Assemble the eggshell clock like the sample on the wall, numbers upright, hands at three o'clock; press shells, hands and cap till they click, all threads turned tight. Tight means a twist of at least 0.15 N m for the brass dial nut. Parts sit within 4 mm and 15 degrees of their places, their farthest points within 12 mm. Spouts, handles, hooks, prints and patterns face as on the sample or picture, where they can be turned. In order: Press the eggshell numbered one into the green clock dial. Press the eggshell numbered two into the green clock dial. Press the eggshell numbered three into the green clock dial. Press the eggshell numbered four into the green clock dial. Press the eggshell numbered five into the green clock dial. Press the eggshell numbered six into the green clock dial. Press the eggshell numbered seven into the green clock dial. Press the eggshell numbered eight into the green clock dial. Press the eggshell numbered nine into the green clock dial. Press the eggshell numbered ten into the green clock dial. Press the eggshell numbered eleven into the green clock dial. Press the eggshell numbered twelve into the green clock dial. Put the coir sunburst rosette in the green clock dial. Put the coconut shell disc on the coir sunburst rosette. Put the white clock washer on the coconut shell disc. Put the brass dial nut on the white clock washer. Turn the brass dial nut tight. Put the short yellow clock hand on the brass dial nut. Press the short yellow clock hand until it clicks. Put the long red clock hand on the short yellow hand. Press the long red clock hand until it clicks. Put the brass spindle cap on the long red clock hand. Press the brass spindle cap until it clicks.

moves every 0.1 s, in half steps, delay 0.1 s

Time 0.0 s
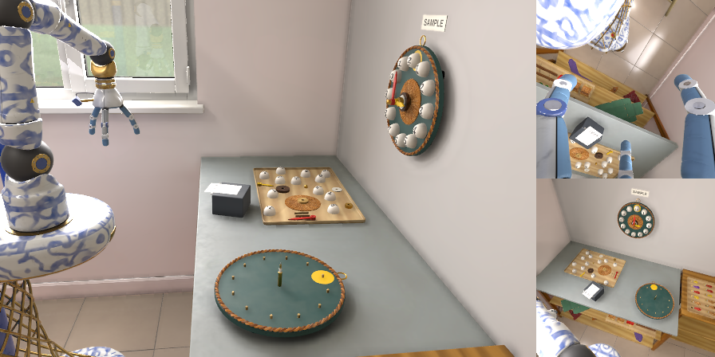C522 R377598569500600500489500599142t500418647i571541647m429541647e356507496

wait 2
R500502500e501492504
Re504482507
Re505474511
Re507468513
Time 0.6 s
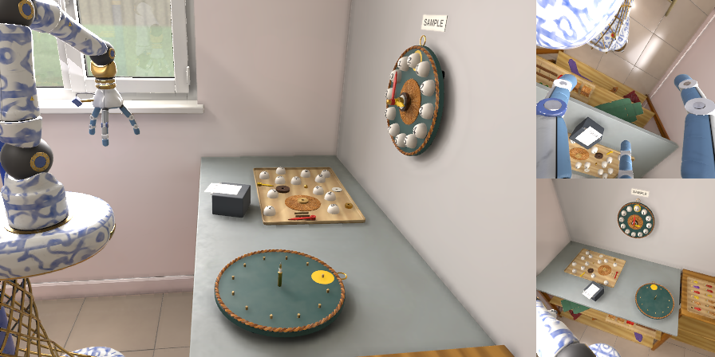C522 R377599569500600500489500599142t500418647i571541647m429541647e357504497

Re508466514
Re508466514
Re506468515
R500498500e506472513
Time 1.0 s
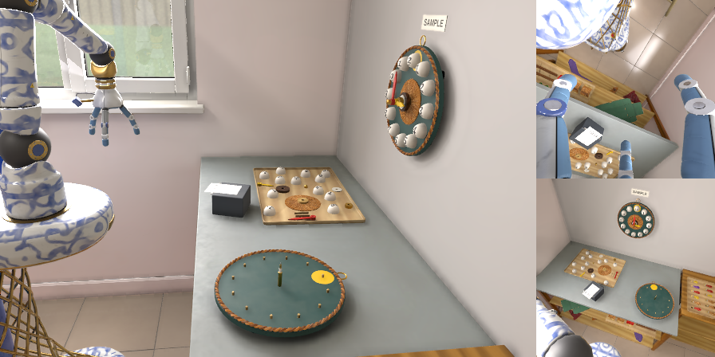C522 R377599569500600499489501599142t500418647i571541647m429541647e358498500

Re505476511
hold
hold
hold
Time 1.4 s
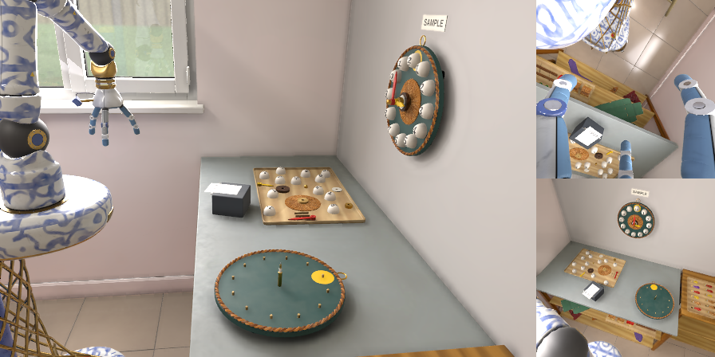C522 R377599569500600500489500599142t500418647i571541647m429541647e359493502

hold
hold
E504503
E521518
E543537
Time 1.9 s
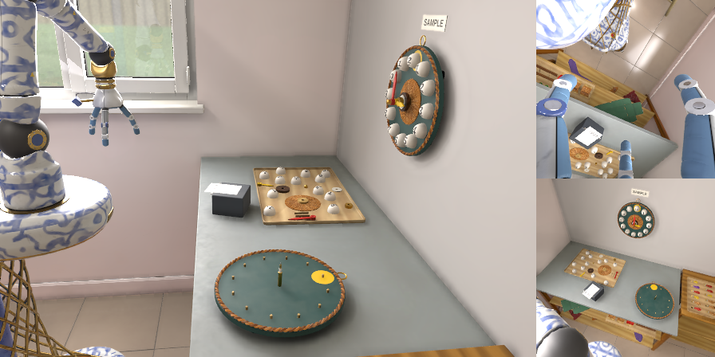C522 R377598569500600500489500599142t500418647i571541647m429541647e359493502

E555549
E547542
hold
hold
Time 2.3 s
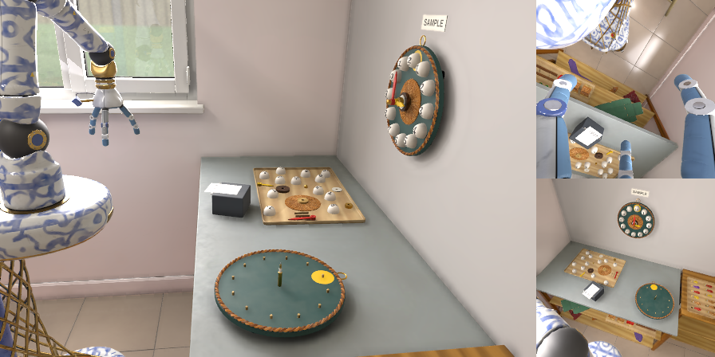C522 R377598569500600500489500599142t500418647i571541647m429541647e359493502

hold
hold
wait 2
R504500498
R522508494t500506500i495497500m505497500
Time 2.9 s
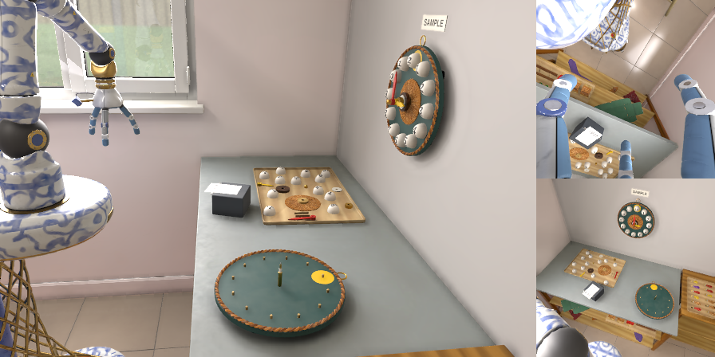C522 R377598569500600500489500599142t500418647i571541647m429541647e359493502

R546516489t500512500i490494500m510494500
R572524485t500511500i490494500m510494500
R590532480t500509499i491495499m509495499
R596534478t500506500i491495500m509495500
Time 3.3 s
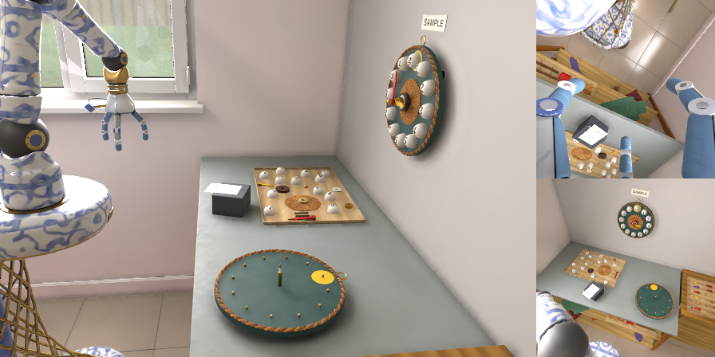C522 R389603566500600500489500599124t500430647i560535647m440535647e362494504

R596534478t500505500i490495500m510495500
R598534478t500506500i490494500m510494500
R598534478t500507500i490494500m510494500
R598534478t500508500i490494500m510494500
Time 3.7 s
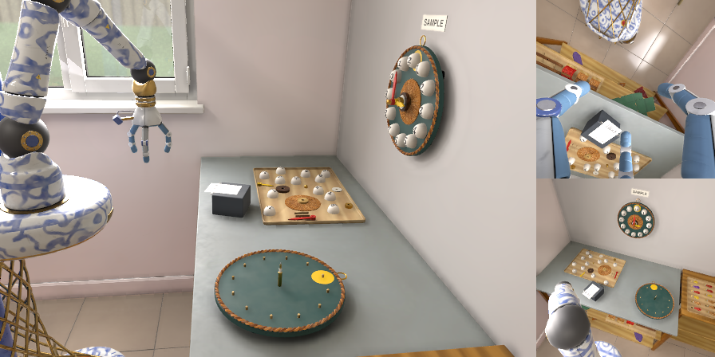C522 R410611561499600499488500599101t500438647i549528647m451528647e372497510

R598536478t500508500i490494500m510494500
R598536478t500508500i490494500m510494500
R598534478t500508500i490494500m510494500
R598534478t500508500i496497500m504497500
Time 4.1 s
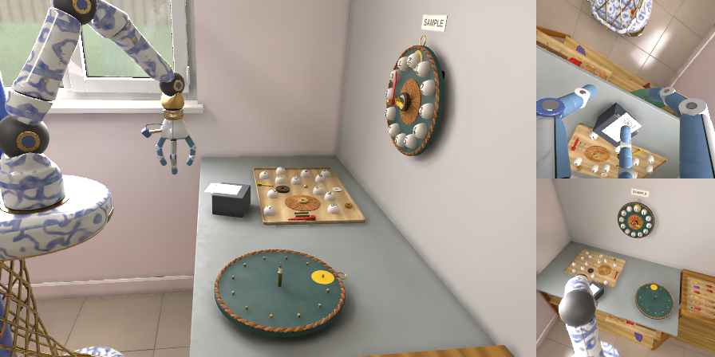C522 R432619556499600499488501599076t500448647i537522647m463521647e385502515

R600536478t500510500i495497500m505497500
R598534478t500512500i496498500m504498500
R598534478t500501500i498499500m502499500
R598534478t500511498i483491495m517491495
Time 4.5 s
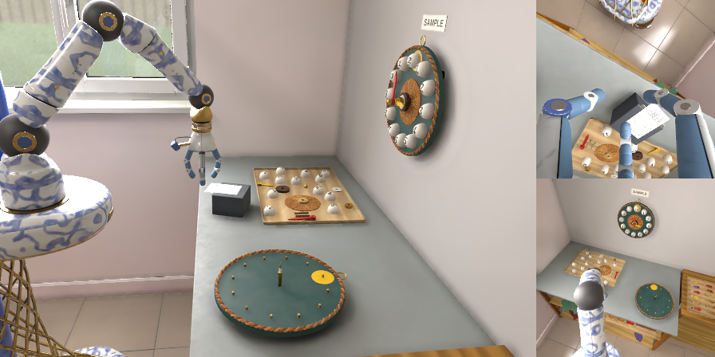C522 R456627551499600499488501599059t500460647i531518647m469518647e403514517

R598536478t500503500i499500500m501500500
R596536480t500505500
R598538480
R594544480
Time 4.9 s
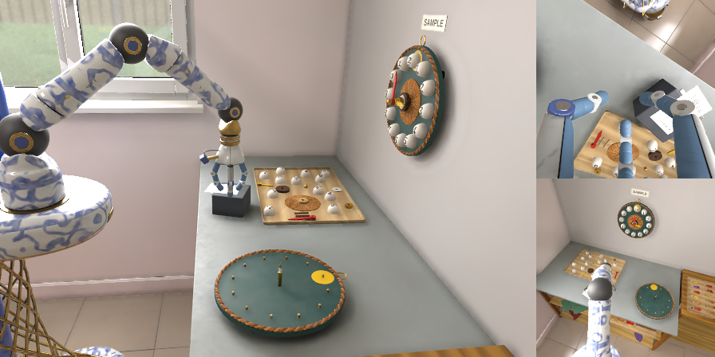C522 R475635546499600499488501599051t500464646i528517646m472517646e414524517

R588550480
R578548485
R566542487
R548532493
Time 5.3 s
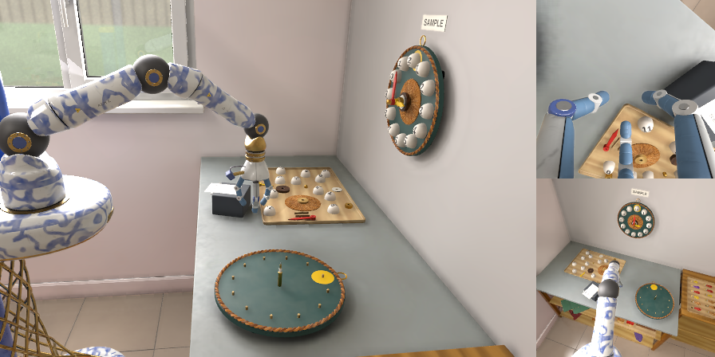C522 R494645542499600499488501599054t500465646i530518647m470518647e426542516

R530520497
R514508500502500498500
hold
hold
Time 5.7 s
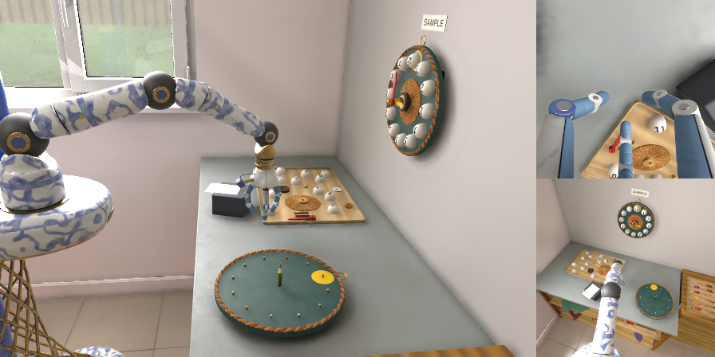C522 R500649541499600500488500599054t500465646i530518647m470518647e431552515

hold
hold
R500500500
B501501500
B505504500
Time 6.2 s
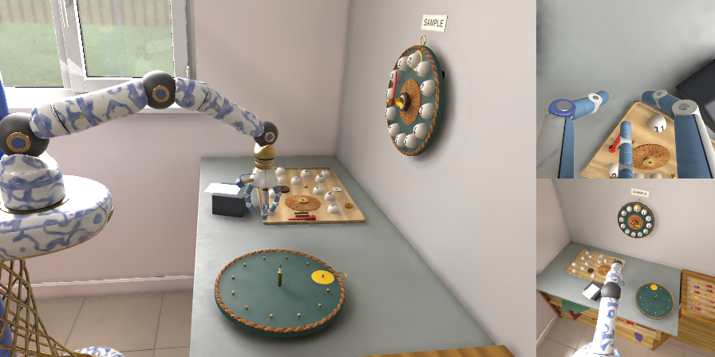C522 R499649541500600500488500599054t500465646i530518647m470518647e431551515

B510508500
B515512500
B520515500
B525518500
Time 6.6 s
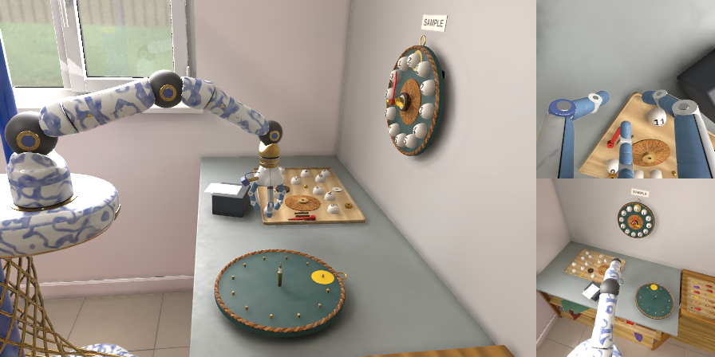C522 R504649545500600500488500599054t500465646i530518647m470518647e434551519

B529522500
B533525500
B535527500
B537529499
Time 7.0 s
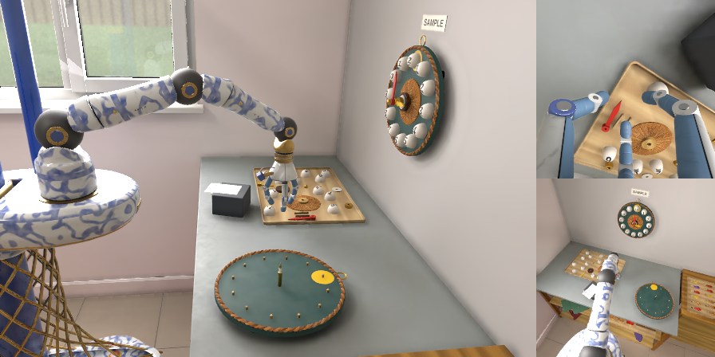C522 R518649559500600500488500599054t500465646i530518647m470518647e449551533

B539530499
B541532500
B542532500
B541531500
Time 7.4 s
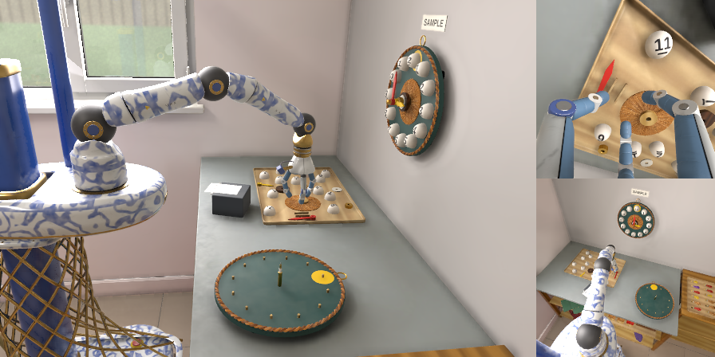C522 R534649575500600500489500599054t500465646i530518647m470518647e466551549

B540530500
B538529500
B536528500
B533526500
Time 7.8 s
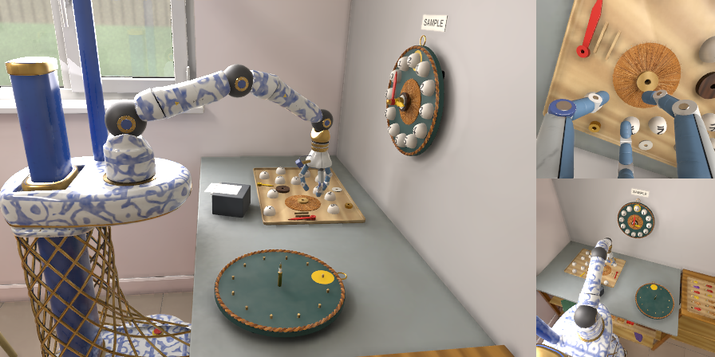C522 R548649588500600500489500599054t500465646i530518647m470518647e477551560

B530523499
B526520499
B521517500
B516512500
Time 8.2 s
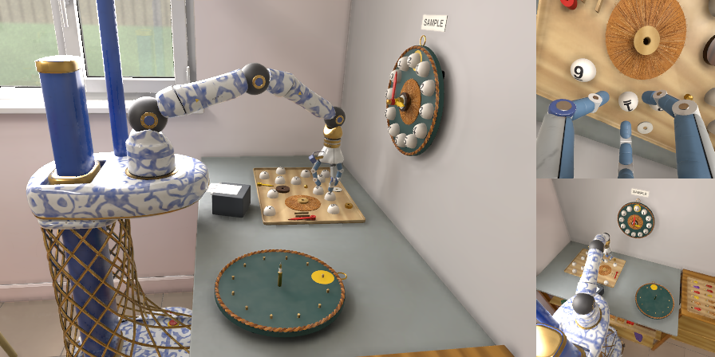C522 R560649599500600500489500599054t500465646i530518647m470518647e490552572

B512509500
B507505500
hold
hold
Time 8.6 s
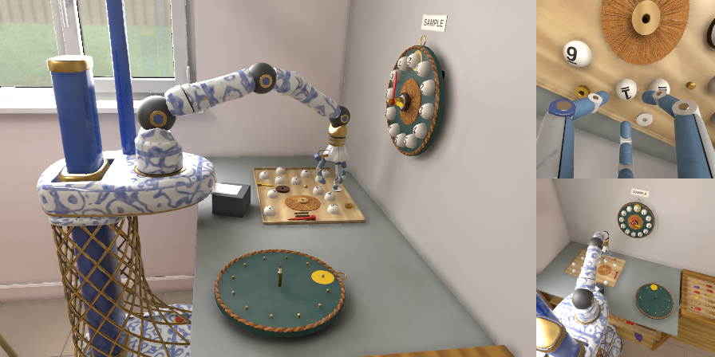C522 R564649603500600500489500599054t500465646i530518647m470518647e495552577

hold
hold
R498516500
R496532498
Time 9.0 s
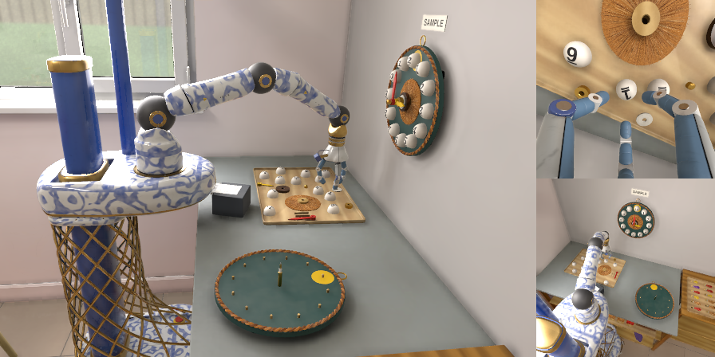C522 R563651603500600500489500599054t500465646i530518647m470518647e495552577

R496544500
R496548500
R498538500
R500526500
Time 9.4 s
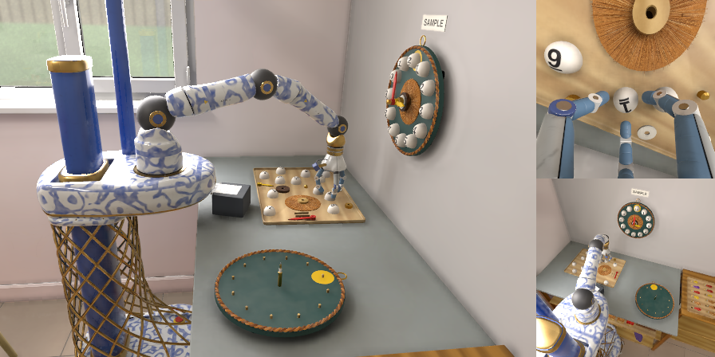C522 R563660603500600500489500599054t500465646i530518647m470518647e496558578

R500512500
hold
hold
hold
hold
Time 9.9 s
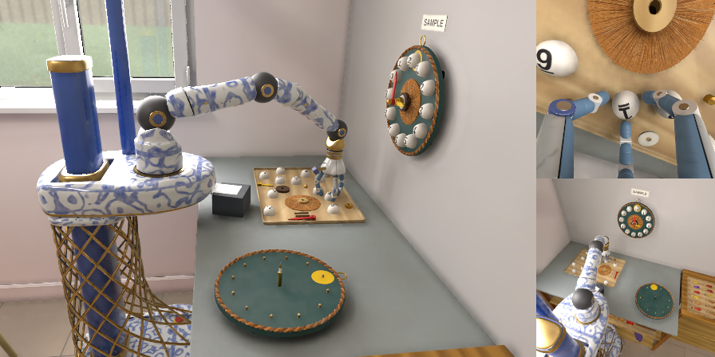C522 R563662603500600500489500599054t500465646i530518647m470518647e496559578

Rt500505500i495497500m505497500
hold
Rt500505500i495497500m505497500
Rt500505500i495497500m505497500
Rt500505500i495497500m505497500
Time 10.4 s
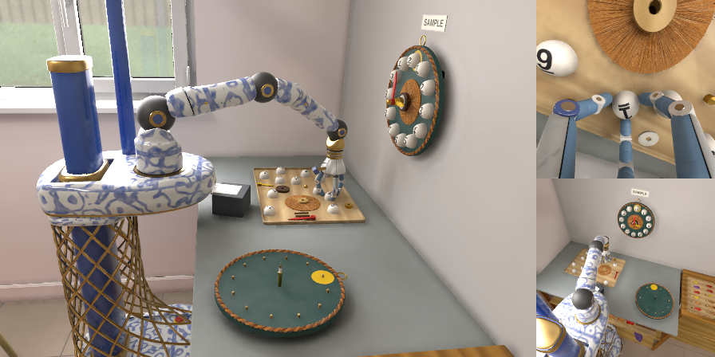C522 R563662603500600500489500599043t500470646i525515647m475515647e496559578

Rt500505500i495497500m505497500
Rt500505500i495497500m505497500
Rt500505498i493496497m507496497
Rt500514493i481488489m519489489
Rt500523488i470482480m530483480
R500488498t500526487i468482478m531482478
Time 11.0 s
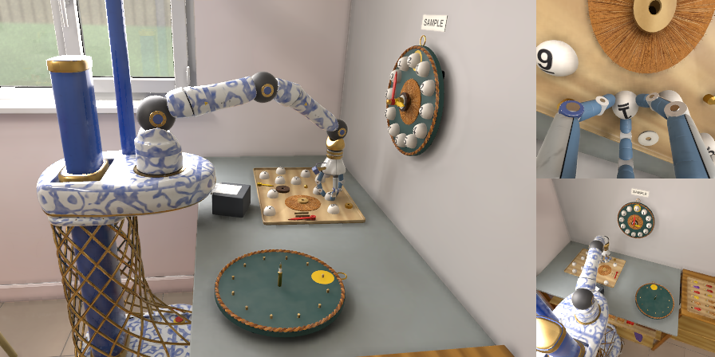C522 R563662603500600500489500599032t500475646i521512646m480512646e496559578

R500464498
R496450478500502500500m530483480
R493448444500506500500
R488460416500510500500m530482479
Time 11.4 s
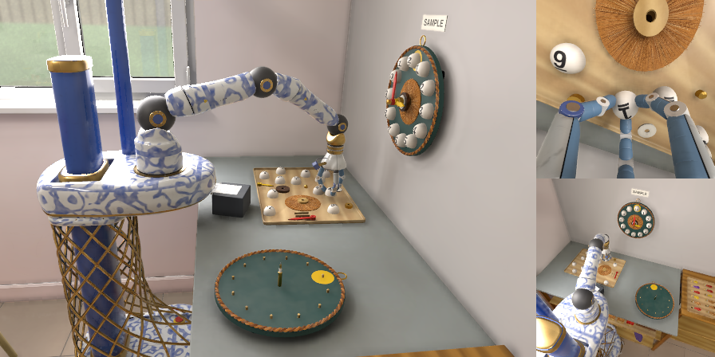C522 R562654599500600500490500599030t500476646i520512646m480512646e495549574

R486476402500510500500
R486486398500510500500
R486490396500510502500
R484490394500510502500
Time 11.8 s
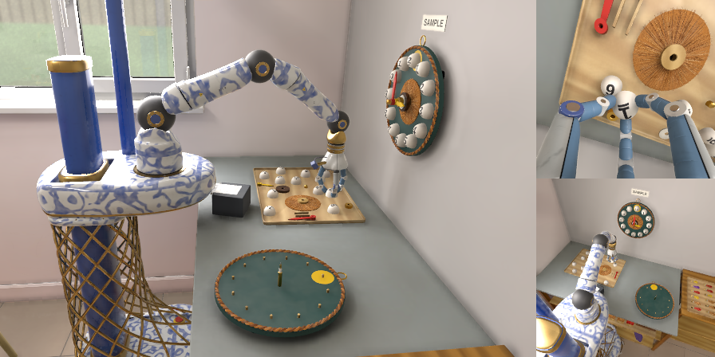C522 R559649580501600500497500600030t500476646i520512646m480512646e493540565

R484490396498510500500
R484490396498510500500
R486490396500510502500
R486490394500510502500
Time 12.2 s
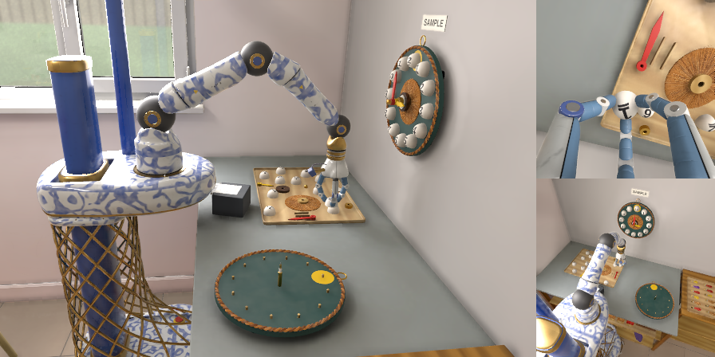C522 R555647554500600500505500600030t500476646i520512646m480512646e491533550

R484492396498510500500e491488456
R486490396498510500500e489490458
R486490396500510500500
R486490394500510500500
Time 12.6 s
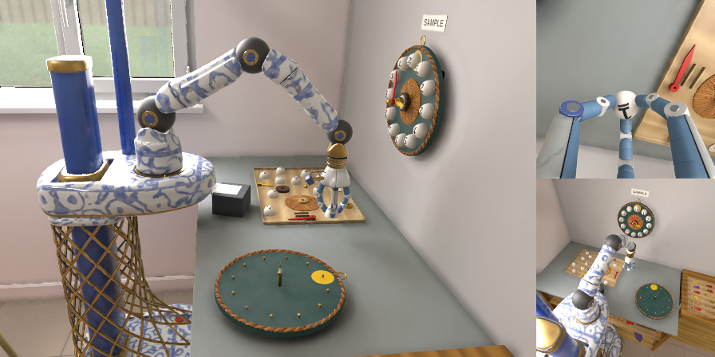C522 R552645534500600500512500599030t500476646i520512646m480512646e489531542

R484490394498510500500
R484490396498510500500
R486490396500510500500
R486490396500510500500
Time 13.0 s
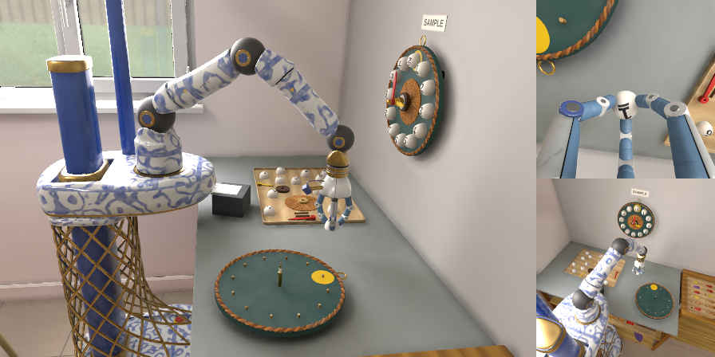C522 R548643508500600500521500598030t500476646i520512646m480512646e486531527

R484492394500510500500
R484490396500510500500
R484490394498510500500
R486490396498510500500
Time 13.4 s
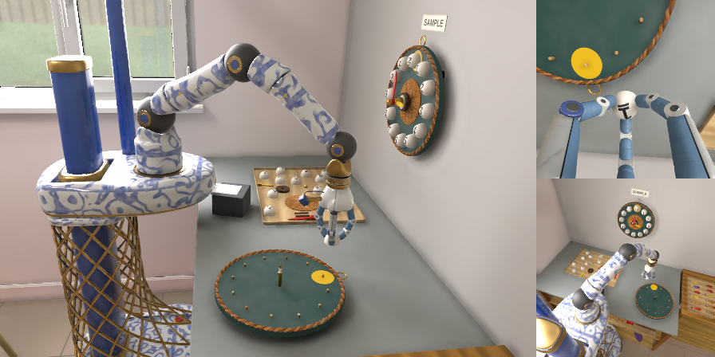C522 R545640484500600500528500596030t500476646i520512646m480512646e483535515

R486490396500510500500
R486492402500510500500
R486492414498510500500
R489494432498510500500
